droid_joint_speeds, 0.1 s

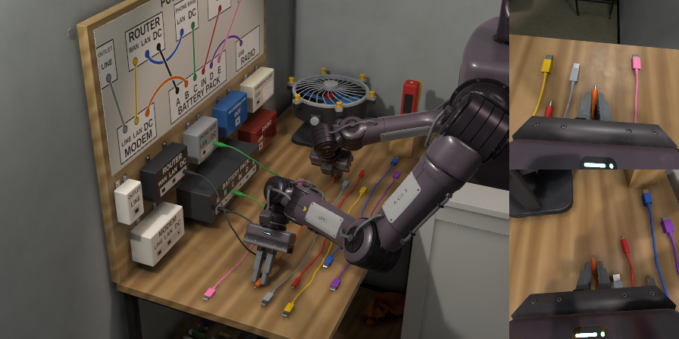R joints 18 27 -33 79 -5 -96 118, 500 -337 16, 0 -58 -82, -100 0 0, 10. L joints 28 14 -54 71 19 -104 111, 501 193 16, 0 58 -82, 100 -1 0, 10. Torso joints 810. Base. Camera -54 1396 1085, 37 -78 -50, -91 -42 -1

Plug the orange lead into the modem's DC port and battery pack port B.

[-0.03, 0.03, 0.08, 0.16, -0.01, -0.12, -0.05, 1.00, -0.01, 0.11, -0.01, 0.24, 0.01, -0.16, -0.02, 1.00, 0.000, 0.000, 0.000, 0.00]
